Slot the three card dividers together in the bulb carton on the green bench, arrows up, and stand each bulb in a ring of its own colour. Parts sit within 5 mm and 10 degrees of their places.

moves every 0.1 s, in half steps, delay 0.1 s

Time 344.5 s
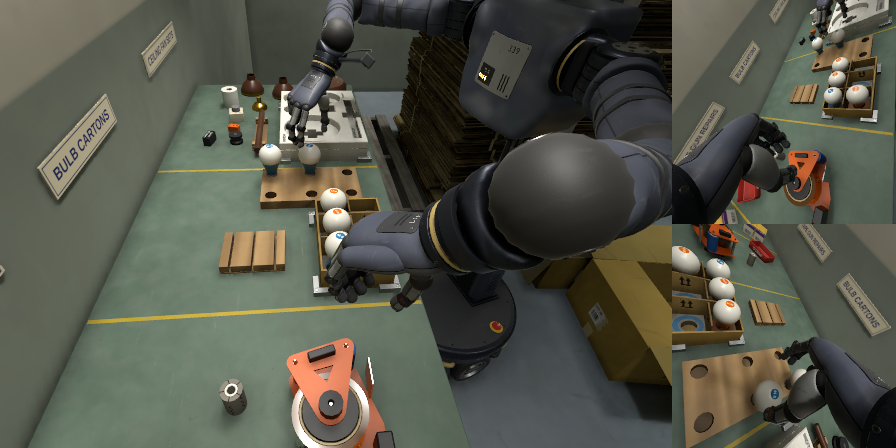C542 R491604447500600499436499423077t515501625i524593626m506593626r490541566l479539560e513555545 L517578310500600500577500436027t515474624i521432625m504432625r487432622l473429609e593551336

R495524509
hold
hold
hold
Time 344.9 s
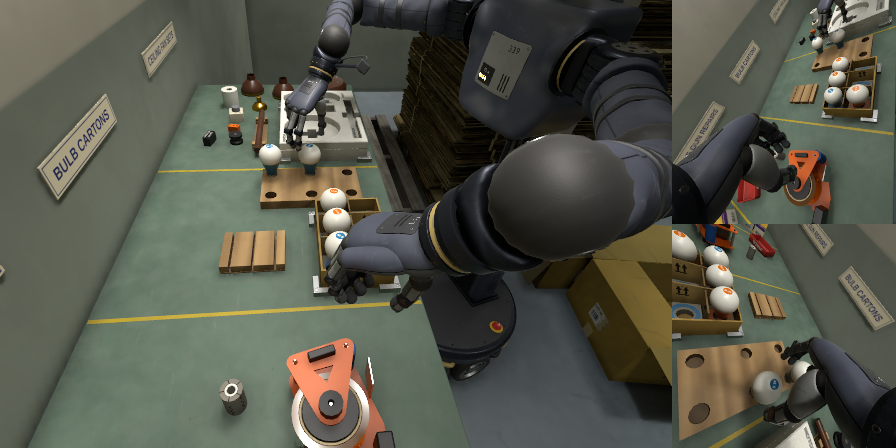C542 R490608449500600500436500423077t515501625i524593626m506593626r490541566l479539560e515557548 L517578310500600500577500436027t515474624i521432625m504432625r487432622l473429609e593551336

R500510500t500503500i500497500m500496500
R500524500t500504500m500495500
R500538500i500496500m500495500
R500544500t500504500i500496500m500495500
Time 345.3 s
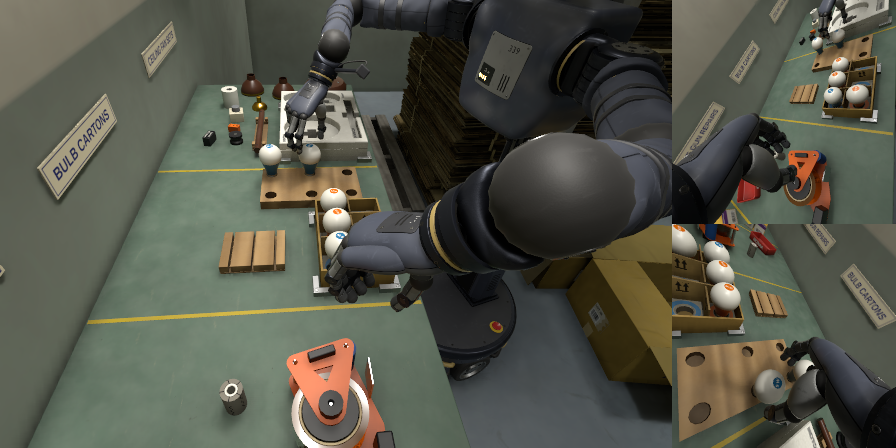C542 R490612449500600500436500423071t515503625i524590626m506589626r490541566l479539560e514558548 L517578310500600500577500436027t515474624i521432625m504432625r487432622l473429609e593551336

R500540500t500504500i500496500m500495500
R500530500i500496500m500495500
R500516500t500504500i500496500m500495500
Rt500504500i500496500m500495500
